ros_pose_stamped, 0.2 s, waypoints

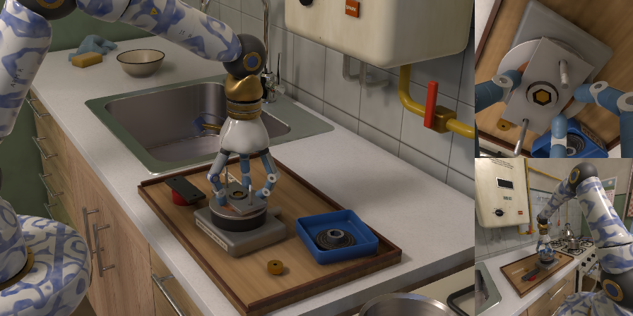R 515 29 95, -2 -3 -100, 94 35 -3, 52, tips 0 -45 147, 21 20 144, -21 20 143. Base. Camera 308 -961 660, 17 88 -44, 98 -20 -2
pose: {position: {x: 0.5153, y: 0.0294, z: 0.0952}, orientation: {x: -0.569, y: -0.822, z: 0.019, w: 0.001}}
gripper: {position: 0.0522}
thumb: {thumb_x: 0.0000, thumb_y: -0.0450, thumb_z: 0.1471}
index: {index_x: 0.0207, index_y: 0.0198, index_z: 0.1438}
middle: {middle_x: -0.0210, middle_y: 0.0196, middle_z: 0.1434}
base: {forward: 0.0000, left: 0.0000, turn_left: 0.000}

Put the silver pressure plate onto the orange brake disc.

pose: {position: {x: 0.5154, y: 0.0297, z: 0.0941}, orientation: {x: -0.569, y: -0.822, z: 0.019, w: 0.002}}
gripper: {position: 0.0545}
thumb: {thumb_x: 0.0000, thumb_y: -0.0459, thumb_z: 0.1470}
index: {index_x: 0.0218, index_y: 0.0193, index_z: 0.1437}
middle: {middle_x: -0.0230, middle_y: 0.0206, middle_z: 0.1434}
